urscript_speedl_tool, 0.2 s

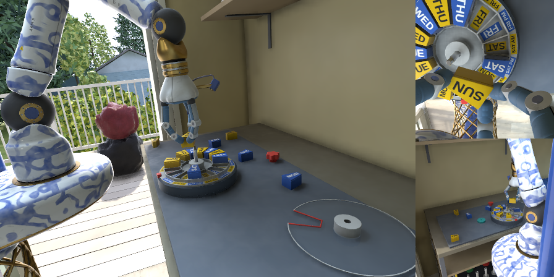R -70 165 579, 3 100 1, -24 2 -97, 32, tips 0 -46 146, 11 7 146, -11 7 146. Base. Camera 318, -3 29 96, 100 10 0

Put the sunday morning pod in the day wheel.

speedl(in_tool([-0.060, 0.115, 0.111, -0.03, 0.00, 0.69]), a=5)
rq_move(224)
set_thumb([0.000, 0.000, 0.000])
set_index([0.000, 0.000, 0.000])
set_middle([0.000, 0.000, 0.000])
set_base([0.000, 0.000, 0.00])
